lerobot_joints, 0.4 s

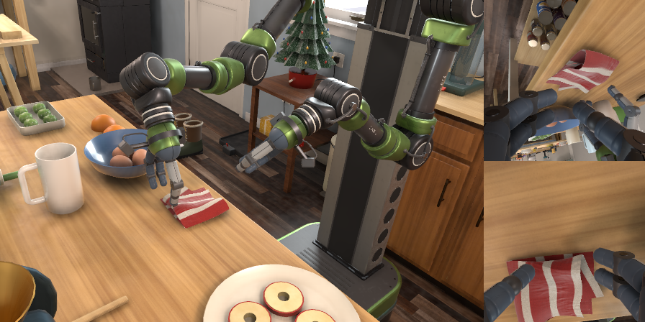R joints -16 51 53 38 -87 115, 720 30 50, -1 2 -100, -10 -100 -2, 60, tips 0 -39 145, 12 38 147, -12 38 147. L joints -6 -2 130 0 -60 -137, 569 106 99, 48 -49 -72, 86 44 28, 16, tips 0 17 145, 12 -16 147, -12 -17 147. Torso joints 556. Camera 1063 663 532, -57 -66 -50, -78 63 6
{"right_j1.pos": -15.6, "right_j2.pos": 50.6, "right_j3.pos": 53.1, "right_j4.pos": 38.0, "right_j5.pos": -87.1, "right_j6.pos": 115.0, "right_grip.pos": 47, "right_thumb_x.pos": 0.0, "right_thumb_y.pos": -39.1, "right_thumb_z.pos": 145.4, "right_index_x.pos": 11.5, "right_index_y.pos": 37.6, "right_index_z.pos": 146.7, "right_middle_x.pos": -11.5, "right_middle_y.pos": 38.0, "right_middle_z.pos": 146.6, "left_j1.pos": -6.5, "left_j2.pos": -1.9, "left_j3.pos": 129.6, "left_j4.pos": -0.4, "left_j5.pos": -59.6, "left_j6.pos": -136.6, "left_grip.pos": 13, "left_thumb_x.pos": 0.0, "left_thumb_y.pos": 17.3, "left_thumb_z.pos": 145.5, "left_index_x.pos": 11.5, "left_index_y.pos": -15.8, "left_index_z.pos": 146.9, "left_middle_x.pos": -11.5, "left_middle_y.pos": -16.7, "left_middle_z.pos": 147.0, "t1.pos": 556.3}

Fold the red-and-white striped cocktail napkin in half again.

{"right_j1.pos": -15.3, "right_j2.pos": 50.8, "right_j3.pos": 52.3, "right_j4.pos": 38.6, "right_j5.pos": -87.0, "right_j6.pos": 114.1, "right_grip.pos": 48, "right_thumb_x.pos": 0.0, "right_thumb_y.pos": -39.4, "right_thumb_z.pos": 145.7, "right_index_x.pos": 11.5, "right_index_y.pos": 38.2, "right_index_z.pos": 146.7, "right_middle_x.pos": -11.5, "right_middle_y.pos": 38.4, "right_middle_z.pos": 146.7, "left_j1.pos": -19.0, "left_j2.pos": 0.6, "left_j3.pos": 120.8, "left_j4.pos": -17.4, "left_j5.pos": -51.9, "left_j6.pos": -123.0, "left_grip.pos": 4, "left_thumb_x.pos": 0.0, "left_thumb_y.pos": 9.3, "left_thumb_z.pos": 142.6, "left_index_x.pos": 11.5, "left_index_y.pos": -9.3, "left_index_z.pos": 144.4, "left_middle_x.pos": -11.5, "left_middle_y.pos": -10.0, "left_middle_z.pos": 144.5, "t1.pos": 556.3}
